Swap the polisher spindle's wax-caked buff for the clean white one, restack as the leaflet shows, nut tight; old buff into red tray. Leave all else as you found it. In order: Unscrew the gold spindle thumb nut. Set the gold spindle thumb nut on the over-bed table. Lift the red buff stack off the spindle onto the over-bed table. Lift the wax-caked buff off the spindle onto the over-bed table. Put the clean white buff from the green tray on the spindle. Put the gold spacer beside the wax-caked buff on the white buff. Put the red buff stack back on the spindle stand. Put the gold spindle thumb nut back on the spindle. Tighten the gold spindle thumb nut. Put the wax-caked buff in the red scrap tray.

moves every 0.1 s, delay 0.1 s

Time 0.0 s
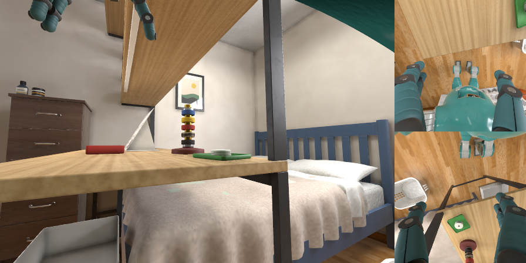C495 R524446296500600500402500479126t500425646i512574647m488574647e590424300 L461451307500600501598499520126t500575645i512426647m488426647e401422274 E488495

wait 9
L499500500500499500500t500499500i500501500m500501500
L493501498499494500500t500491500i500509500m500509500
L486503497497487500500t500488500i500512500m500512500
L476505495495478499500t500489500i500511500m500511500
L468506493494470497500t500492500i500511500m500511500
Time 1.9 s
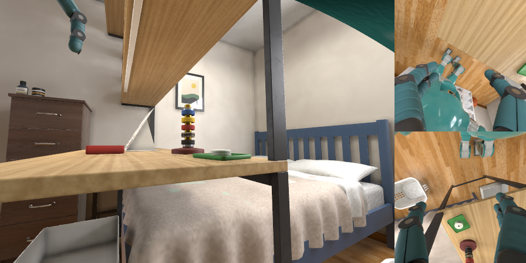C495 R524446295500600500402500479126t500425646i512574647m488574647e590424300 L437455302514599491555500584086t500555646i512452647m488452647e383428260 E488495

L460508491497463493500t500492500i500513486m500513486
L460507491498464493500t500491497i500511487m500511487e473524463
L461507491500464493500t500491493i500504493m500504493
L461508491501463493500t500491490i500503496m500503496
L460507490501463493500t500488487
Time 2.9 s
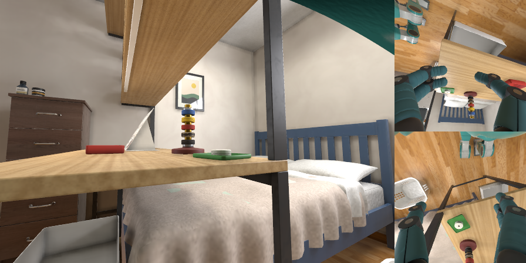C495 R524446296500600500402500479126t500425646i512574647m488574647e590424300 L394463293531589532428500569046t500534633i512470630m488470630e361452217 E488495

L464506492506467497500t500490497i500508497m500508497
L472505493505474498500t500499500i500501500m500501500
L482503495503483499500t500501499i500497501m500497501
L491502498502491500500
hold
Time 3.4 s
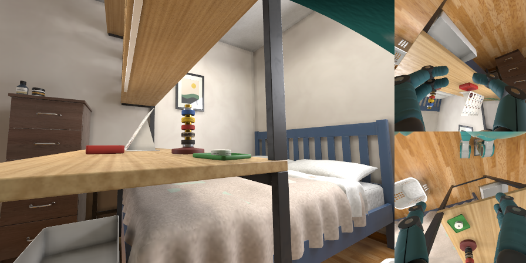C495 R524446296500600500402500479126t500425646i512574647m488574647e590424300 L379465290516584551404500529041t500530630i512472630m488472630e363458199 E488495

L500500500t500501500i500499500m500499500
hold
B500500499
B503498493
B509493481
B516488467
B522483454
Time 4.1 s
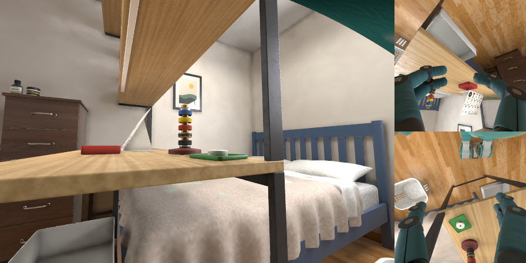C494 R525446296500600500402500480126t500425646i512574647m488574647e591424300 L380465292516584552404500529044t500531630i512470631m488470631e364458201 E488495

B527479443
B530476434
B532474429
B533472426
B534472425
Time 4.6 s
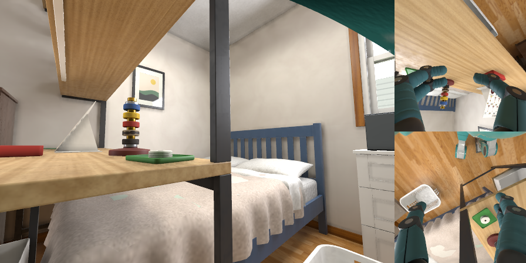C495 R527449298500600500402500481126t500425646i512574647m488574647e593427302 L382468295516584552404500529044t500531630i512470631m488470631e364461204 E488495

B533473427
B530475433
B526478441
B522482451
B517487462
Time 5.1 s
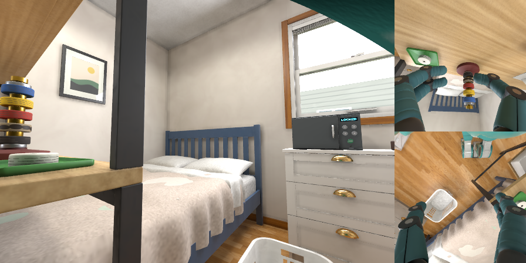C495 R529448298500600500402500480126t500425646i512574647m488574647e594426302 L384467293515584552404500528044t500531630i512470631m488470631e367460201 E488496

B511492475
B505497489
hold
hold
hold
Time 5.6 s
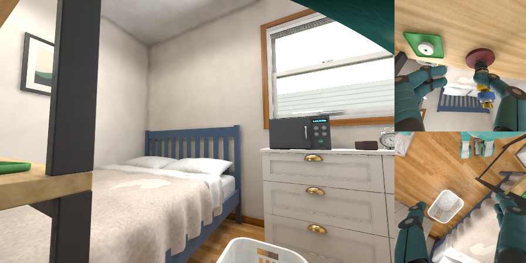C496 R521447295500600500403500477126t500425646i512574647m488574647e587425301 L376466287514584552403500526044t500531630i512470631m488470631e362459195 E488495

hold
E501501
E516509
E544526
E579547
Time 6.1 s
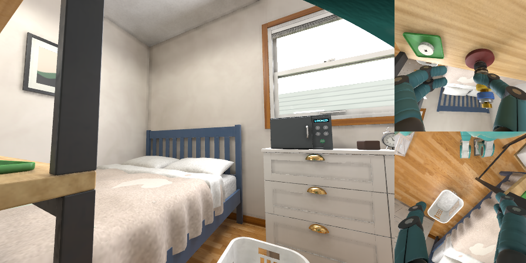C495 R527449297500600500403500477126t500425646i512574647m488574647e593427303 L382468289514584552403500526044t500531630i512470631m488470631e368461197 E489496

E608565
E624574
E623574
E606563
E573543
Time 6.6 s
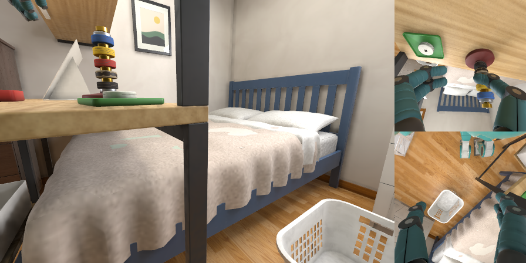C512 R554439280500600500404500527126t500425646i512574647m488574647e615418253 L423458342537584539428500569044t500531630i512470631m488470631e367452268 E519514

hold
hold
hold
hold
hold
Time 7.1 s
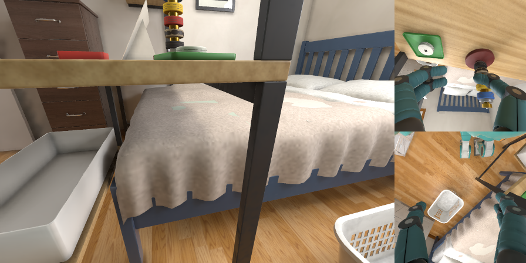C523 R567437258500600500416500555126t500425646i512574647m488574647e616415215 L461456358547584526452500588044t500531630i512470631m488470631e384449305 E534523

hold
L500499501
L501497508500502500500
L501494516500505500500
L503490528499508501500
L504486538499510501500
L505484544500512501500
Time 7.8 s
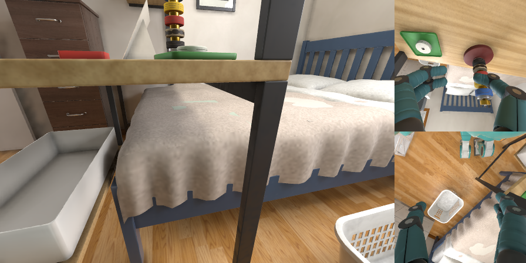C523 R567437258500600500417500555126t500425646i512574647m488574647e616415214 L461453365549584522459500591044t500531630i512470631m488470631e388446310 E534523

L505483546500513501500
L506482545500513501500
L507484541501511501500
L507488531501508501500
L506492521501506501500
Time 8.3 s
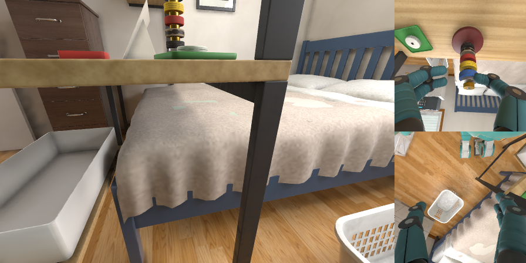C523 R567437258500600500417500555126t500425646i512574647m488574647e616415214 L465444388551585509481501598044t500531630i512470631m488470631e407438328 E534523

L503495511
hold
hold
hold
hold
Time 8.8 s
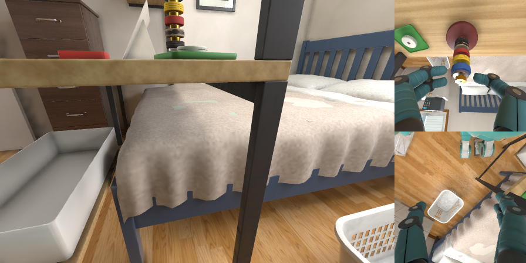C523 R567437258500600500417500555126t500425646i512574647m488574647e616415214 L466442393551586507486500599044t500531630i512470631m488470631e415436332 E534523

L500501500
R500498500 Le498496498
R500495500e500496500 L500501500e497494497
R499492499e499492499 Le495494497
R499489499e499488498 Le494493497
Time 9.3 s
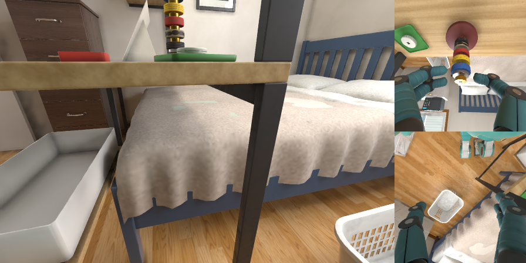C523 R567436258500600500417500555126t500425646i512574647m488574647e616415214 L466443393551586507486500599044t500531630i512470631m488470631e414435331 E534523

R500486500e498486497 Le493490496
R500484500e498484497 L500501500e492488495
R500482500e498482497 L500501500e492487495
R500481500e498480497 Le492485495
R500480500e498479497 Le492484494
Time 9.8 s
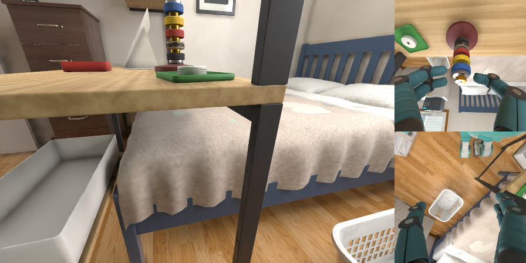C523 R569435257500600500417500555126t500425646i512574647m488574647e617414212 L469450393551586507486500599044t500531630i512470631m488470631e413437329 E534523

R500479500e497479497 Le492483494
R500480500e497479497 Le493484495
R500480501e498480497 Le494484495
R500481501e498480497 L499501500e494484495
R500483500e498482497 L499500499e495485496
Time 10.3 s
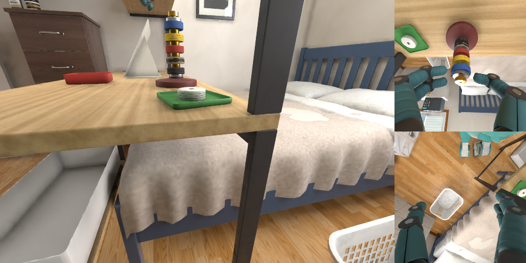C522 R567435256500600500417500555126t500425646i512574647m488574647e614415210 L467462392551586507486500599044t500531630i512470631m488470631e408440325 E534523

R500485500e499485498 Le496486497
R500487500e499488499 Le498488498
R500490500e499490499 L500499500e498491498
R501494501e500494499 Le499494499
hold
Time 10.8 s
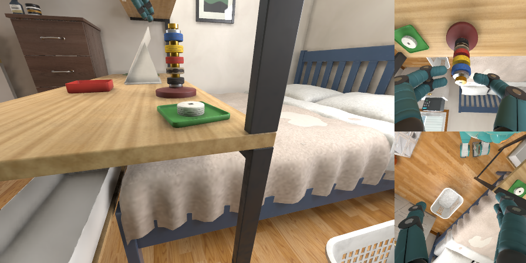C523 R566435255500600500417500556126t500425646i512574647m488574647e612414208 L467469392551586507487500599044t500531630i512470631m488470631e405440323 E534523

hold
hold
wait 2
L501499500500501500500
L506500502499505503500
L512502505499510507500
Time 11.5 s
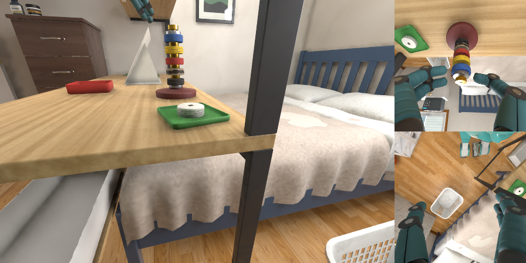C522 R567435255500600500417500556126t500425646i512574647m488574647e612414207 L469469391551586506488500599044t500531630i512470631m488470631e406440324 E534523

L520504510500518512500
L525505512500525516500
L523504508502530516500
L517504504503532513500
L511504501504533511500
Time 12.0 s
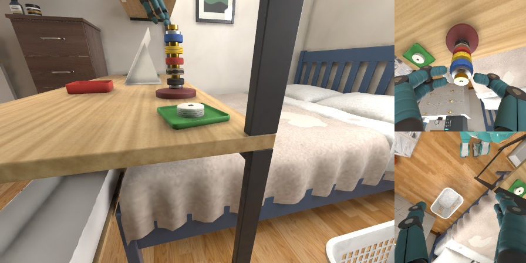C523 R566437254500600500416500555126t500425646i512574647m488574647e612415207 L475473393530595492523500597044t500531630i512470631m488470631e427439332 E534523

L509504500505534510500
L508503499507534508500
L507503499507534507500
L505503499507533506500
L506503498507531504500e496494498
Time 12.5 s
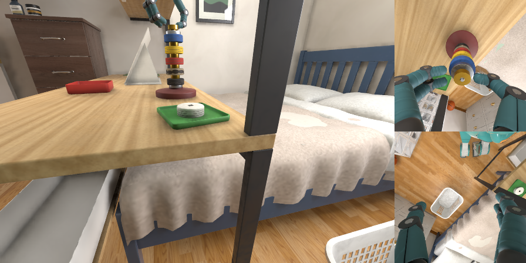C522 R567435255500600500417500556126t500425646i512574647m488574647e612414207 L482474395507599491577500564044t500531630i512470631m488470631e443437337 E534523

L505502499506524503500e495494498
L503502499504516502500e495499499
L501501500502509501500
L500500500
hold
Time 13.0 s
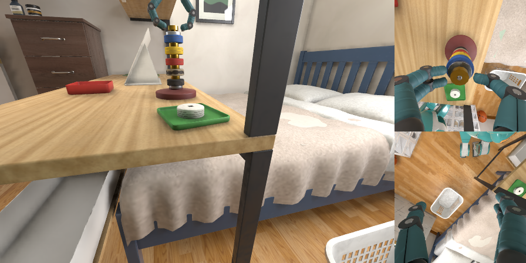C522 R567436255500600500417500556126t500425646i512574647m488574647e612414206 L484475394499600499596501529044t500531630i512470631m488470631e441436337 E534523

hold
L500500500
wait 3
L500501500500499500500t500495500i500504500m500504500
L501503500500497500500t500487500i500512500m500512500
L501502500500494500500i500512500m500512500
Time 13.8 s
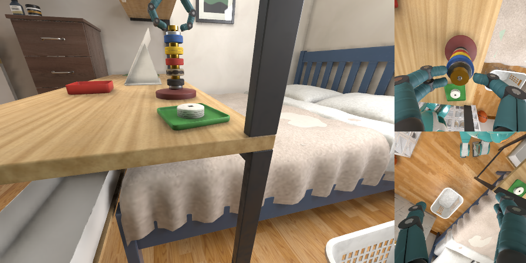C522 R567436255500600500417500556126t500425646i512574647m488574647e612414206 L484476394500600499595501530040t500529630i512472631m488472631e441436337 E534523

L500501500500488500500t500491500i500512500m500512500
L500500500500477500500t500506500i500501500m500501500
L500500500501465500500t500499497i500504497m500505497
L500501500501455500500t500491492i500509494m500510493
L500500500501449500500t500484490i500514492m500515492
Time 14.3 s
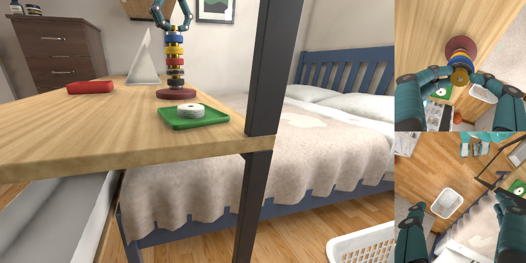C522 R567436255500600500417500556126t500425646i512574647m488574647e612414206 L484476395500600500574500567025t500523629i512481630m488480631e441436337 E534523

L500499500500446500500t500487493i500512494m500513493
L500498500500445500500t500485493i500514494m500516494e501495498
L500498500501445500500
L500498500501445501500
L500499501500445500500m500515493
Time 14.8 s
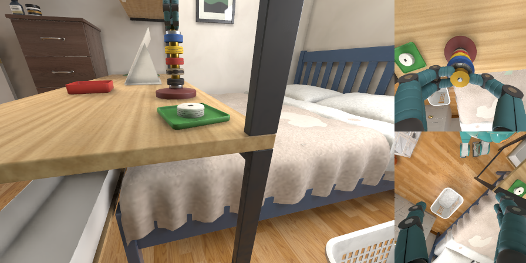C522 R567435255500600500417500556126t500425646i512574647m488574647e612414207 L484476394500600500484500599021t500521628i512483630m488482630e440435336 E534523

L500499501500445500500
L500499501501445501500
L500499501501445501500
L499499500501445500500
L499499500501445500500e499494498
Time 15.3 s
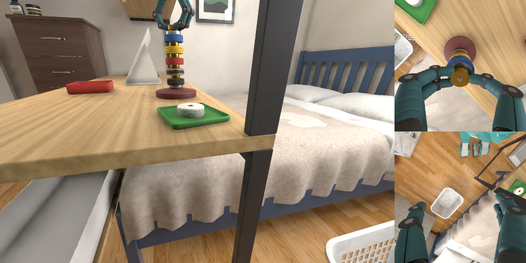C522 R567435255500600500417500556126t500425646i512574647m488574647e612414207 L484476394500600500408500539021t500521629i512483630m488482630e440434336 E534523

L499499500500445501500
L499499500500447501500
L499499500500454500500
L499499500501463500500
L499499500500478500500
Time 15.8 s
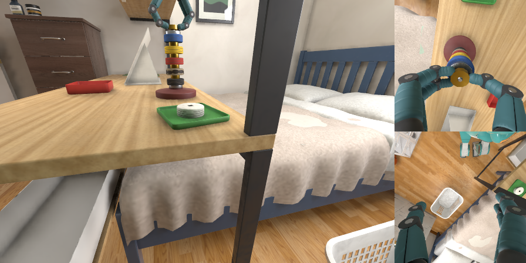C522 R567436255500600500417500556126t500425646i512574647m488574647e612414206 L484476394500600500413500450021t500521629i512483630m488482630e440433335 E534523

hold
hold
L498499499500501500500t500488494i500511496m500512495
L498499499500502500500t500496498i500504498m500504498
L498499500500504500500t500501500i500499500m500499500
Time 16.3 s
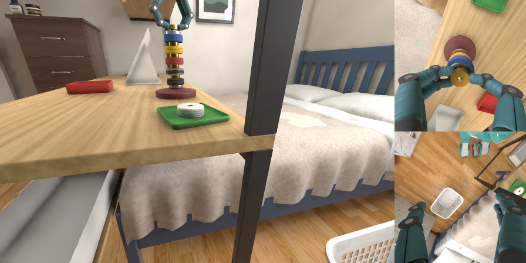C523 R566437254500600500416500555126t500425646i512574647m488574647e611415207 L481477392500600500421501438021t500521629i512483630m488482631e437434333 E534523

L499500500500508500500t500502500i500498500m500498500
L499500500500518500500t500503500i500498500m500497500
L499500500500529500500t500504500i500497499m500497499
L499500500499543500500t500505500i500494499m500494499
L499500500499554500500t500502500i500494499
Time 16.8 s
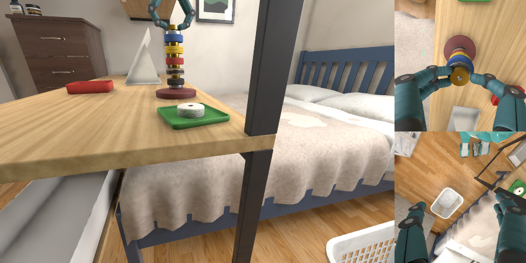C523 R566437254500600500416500555126t500425646i512574647m488574647e612415207 L480477392500600501405501468030t500525629i512478630m488478631e437434333 E534523

L500500500500558500500i500496500m500497500e500499500
L500500501500559500500i500499501
L501500501499560500500
L501501501499560500500t500500501
L501500500500559499500
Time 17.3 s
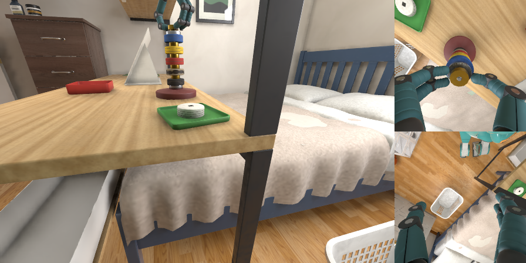C522 R567436255500600500417500556126t500425646i512574647m488574647e612414207 L484476394500600500429500570035t500527629i512474631m488474630e440434336 E534523

L500500500500559499500
L500500500499559500500
L501500500499559500500
L501500500500560500500e501498500
L501500500500560500500
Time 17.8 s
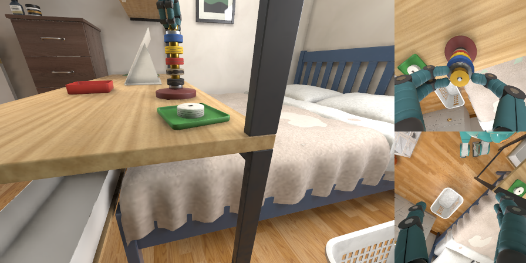C522 R567436255500600500417500556126t500425646i512574647m488574647e612414206 L484476394500600499530501595035t500527630i512474631m488474630e441436337 E534523

L501499499500559500500
L501501499499559500500
L500500500499559499500
L500500500499559499500
L500500499500560500500
